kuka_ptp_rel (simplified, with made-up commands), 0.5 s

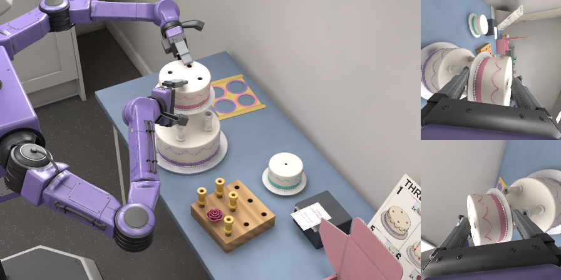R joints 67 57 112 130 21 60 115, 542 -74 246, 76 48 -43, -27 -36 -89, 94. L joints 87 33 92 63 131 77 -25, 627 51 246, -4 -92 -39, -26 -37 89, 94. Torso joints 665. Base. Camera -41 -1410 1474, 33 65 -69, 89 -45 1

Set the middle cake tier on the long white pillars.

R: PTP_REL {A1 -2.58, A2 1.78, A3 -0.90, A4 -0.84, A5 1.31, A6 -5.21, A7 -0.03}
L: PTP_REL {A1 -2.52, A2 -0.76, A3 0.29, A4 -0.21, A5 0.44, A6 -2.28, A7 -1.13}
